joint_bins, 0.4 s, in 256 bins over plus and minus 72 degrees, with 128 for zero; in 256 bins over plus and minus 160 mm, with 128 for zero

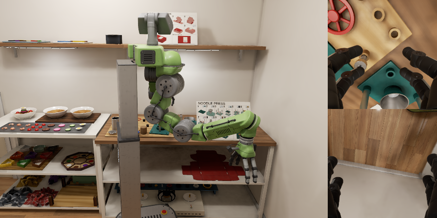R joints 37 -26 78 63 114 156 -14, 378 -422 926, 0 0 -100, 0 100 0, 126, tips 18 -74 147, 18 74 147, -18 74 147, -18 -74 147. L joints 66 26 32 55 119 149 -94, 302 683 933, 0 0 -100, 84 54 0, 57, tips 18 37 146, 18 -37 146, -18 -36 146, -18 37 146. Torso joints 717. Base. Camera -201 -1240 1522, 22 93 -30, 97 -23 1

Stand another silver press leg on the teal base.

128 128 128 128 128 128 128 255 128 128 128 128 128 128 128 128 128 128 128 128 144 134 123 124 134 121 123 117 128 128 128 128 128 128 128 128 128 128 128 128 128 128 128 128
